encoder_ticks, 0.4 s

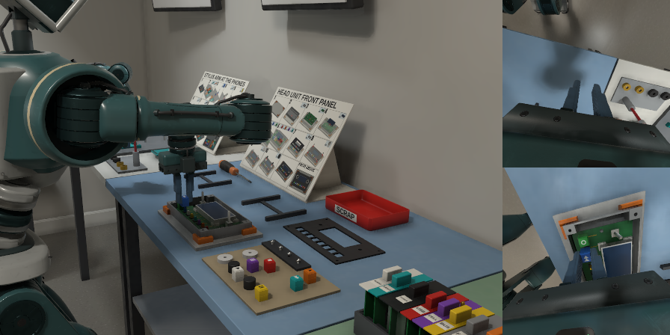R joints 84 20 -96 108 -98 84 11, 374 -18 60, 0 0 -100, 98 -21 0, 17. L joints 84 74 -82 112 89 -92 27, 401 353 130, -1 0 -100, 19 98 0, 23. Torso joints 380. Base. Camera -311 -1129 507, 61 75 -27, 78 -63 0
3007,2273,951,3273,936,3000,2168,17,3003,2891,1110,3323,3065,996,2352,23,380,0,0,2048

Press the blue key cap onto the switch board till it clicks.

3003,2273,947,3271,930,2996,2167,0,3003,2891,1110,3323,3065,996,2352,23,380,0,0,2048
